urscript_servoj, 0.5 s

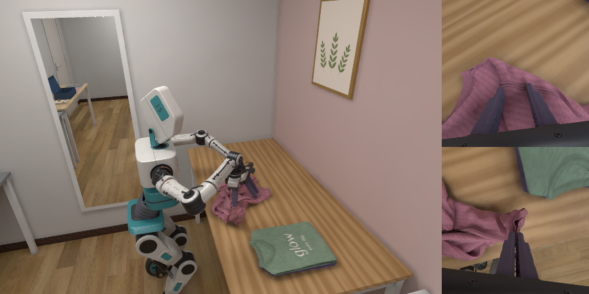R joints 123 74 -103 111 105 -104 67, 381 -369 178, 0 0 -100, -48 -87 0, 3. L joints 93 -4 -105 65 78 -52 43, 602 -140 35, 44 -29 -85, -56 -83 0, 42. Torso joints 281. Base. Camera -15 -1469 1050, 26 87 -43, 95 -30 -3
servoj([2.1392, 1.2871, -1.7937, 1.9419, 1.8330, -1.8142, 1.1748]) # right
rq_move(248) # right
servoj([1.6268, -0.0749, -1.8400, 1.1267, 1.3640, -0.9066, 0.7481]) # left
rq_move(172) # left
set_torso([0.281])
set_base([0.000, 0.000, 0.0000])

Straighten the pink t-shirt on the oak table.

servoj([2.1395, 1.2868, -1.7935, 1.9420, 1.8327, -1.8148, 1.1731]) # right
rq_move(253) # right
servoj([1.6149, -0.0783, -1.8440, 1.1182, 1.3561, -0.8991, 0.7481]) # left
set_base([0.000, 0.000, -0.0001])
